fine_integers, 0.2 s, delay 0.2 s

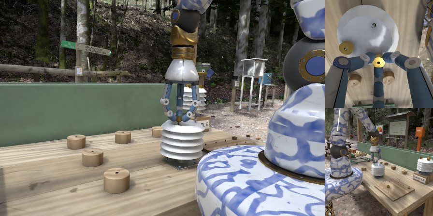R 369 37 147, 0 1 -100, -80 61 0, 17, tips 0 -17 146, 13 8 146, -16 8 146. Camera -109 438 266, 80 -57 -16, -58 -82 4
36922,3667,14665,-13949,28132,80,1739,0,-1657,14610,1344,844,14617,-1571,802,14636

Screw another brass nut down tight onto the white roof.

36935,3678,14092,-13681,28209,-47,270,0,-676,14181,-76,181,13847,-92,89,13887
